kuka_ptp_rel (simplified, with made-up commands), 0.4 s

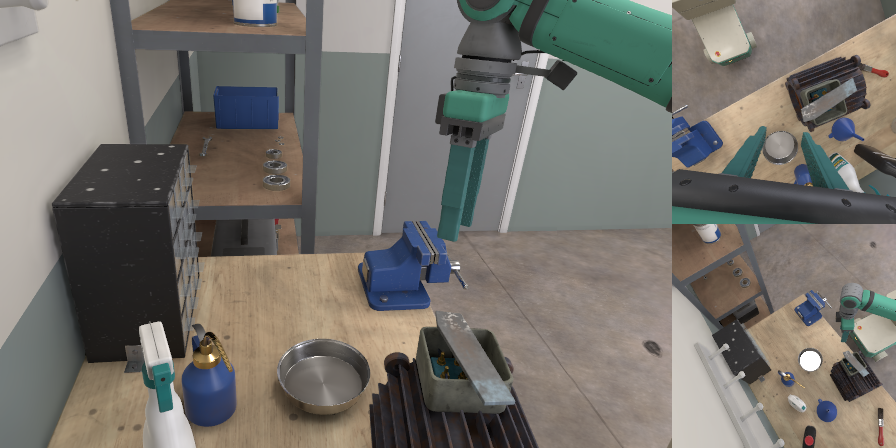R joints -64 109 71 102 -106 -107 -11, 575 157 333, 4 13 -99, 50 86 13, 59. Camera 759 734 626, -4 -89 -46, -100 2 5

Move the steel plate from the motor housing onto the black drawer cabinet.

PTP_REL {A1 0.09, A2 2.91, A3 5.81, A4 -0.80, A5 3.49, A6 0.07, A7 17.34}
